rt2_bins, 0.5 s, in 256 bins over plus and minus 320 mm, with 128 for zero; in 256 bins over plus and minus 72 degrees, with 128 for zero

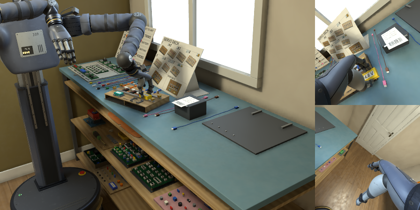R 434 73 1168, 0 0 -100, 100 0 0, 96, tips 15 -12 123, 21 106 124, 4 106 125, -13 107 122, -28 104 102. L 419 432 914, 0 0 -100, 27 -96 0, 26, tips 14 -26 124, 24 -67 126, 6 -68 125, -11 -43 56, -22 -42 51. Base. Camera 1837 -322 1544, -80 46 -40, 52 85 -5

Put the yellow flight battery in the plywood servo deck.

0 128 128 128 128 128 128 0 128 128 128 128 128 128 128 128 128 128 128 128 128 128 128 128 128 128 128 128 128 225 128 128 128 128 128 128 128 128 128 128 128 128 128 128 128 92 128 128
